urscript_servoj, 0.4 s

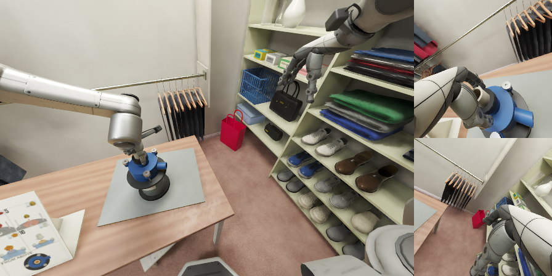R joints 64 84 -17 113 -94 100 -138, 499 -324 527, 0 0 -100, 100 0 0, 104, tips 9 -10 133, 25 112 135, 7 113 135, -11 113 131. L joints 105 60 -107 121 -114 79 -55, 539 213 258, 0 -1 -100, -79 -62 1, 67, tips 12 -10 134, 26 -94 135, 6 -94 135, -11 -44 64. Torso joints 765. Base. Camera 138 -13 699, 73 -10 -68, -13 -99 0
servoj([1.1127, 1.4716, -0.2982, 1.9642, -1.6350, 1.7436, -2.4090]) # right
rq_move(0) # right
set_thumb([0.009, -0.010, 0.133]) # right
set_index([0.025, 0.112, 0.135]) # right
set_middle([0.007, 0.113, 0.135]) # right
set_ring([-0.011, 0.113, 0.131]) # right
servoj([1.8403, 1.0404, -1.8744, 2.1069, -1.9822, 1.3818, -0.9663]) # left
rq_move(89) # left
set_thumb([0.012, -0.010, 0.134]) # left
set_index([0.026, -0.094, 0.135]) # left
set_middle([0.006, -0.094, 0.135]) # left
set_ring([-0.011, -0.044, 0.064]) # left
set_torso([0.765])
set_base([0.000, 0.000, 0.0000])

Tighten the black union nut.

servoj([1.1156, 1.4718, -0.2973, 1.9628, -1.6328, 1.7455, -2.4090]) # right
servoj([1.7814, 0.8635, -1.8451, 1.7764, -1.5591, 1.6996, -0.3865]) # left
rq_move(94) # left
set_index([0.026, -0.092, 0.135]) # left
set_middle([0.006, -0.092, 0.135]) # left
set_ring([-0.011, -0.043, 0.071]) # left
set_torso([0.764])
